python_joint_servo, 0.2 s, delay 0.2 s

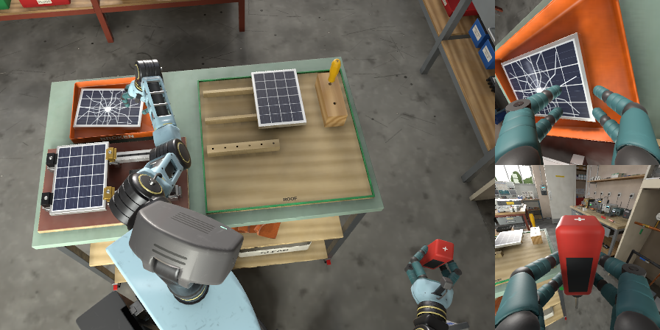R joints -8 58 6 118 81 -29 67, 551 -274 1154, 82 50 -27, 53 -85 3, 34, tips 19 -24 130, 19 26 131, -19 25 131, -19 -25 131. L joints 35 25 65 64 139 87 -125, 288 723 946, -22 31 -93, 54 -75 -38, 44, tips 19 30 131, 19 -30 131, -19 -30 131, -19 31 131. Torso joints 822. Base. Camera 41 -169 2145, 29 34 -89, 77 -64 1
right.servo_j([-0.145, 1.018, 0.108, 2.067, 1.414, -0.501, 1.173])
right.gripper.move(0.034)
right.move_thumb(0.019, -0.024, 0.130)
right.move_index(0.019, 0.026, 0.131)
right.move_middle(-0.019, 0.025, 0.131)
right.move_ring(-0.019, -0.025, 0.131)
left.servo_j([0.618, 0.432, 1.132, 1.119, 2.429, 1.526, -2.179])
left.gripper.move(0.044)
left.move_thumb(0.019, 0.030, 0.131)
left.move_index(0.019, -0.030, 0.131)
left.move_middle(-0.019, -0.030, 0.131)
left.move_ring(-0.019, 0.031, 0.131)
torso.move(0.822)
base.move(0.000, 0.000, 0.000)

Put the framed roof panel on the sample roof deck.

right.servo_j([-0.147, 1.019, 0.111, 2.069, 1.413, -0.502, 1.175])
right.gripper.move(0.020)
right.move_thumb(0.019, 0.013, 0.108)
right.move_index(0.017, -0.027, 0.091)
right.move_middle(-0.021, -0.028, 0.091)
right.move_ring(-0.021, 0.027, 0.091)
left.servo_j([0.545, 0.277, 0.970, 1.432, 2.342, 1.551, -2.277])
left.gripper.move(0.025)
left.move_thumb(0.019, 0.018, 0.129)
left.move_index(0.019, -0.014, 0.128)
left.move_middle(-0.019, -0.014, 0.128)
left.move_ring(-0.019, 0.015, 0.128)
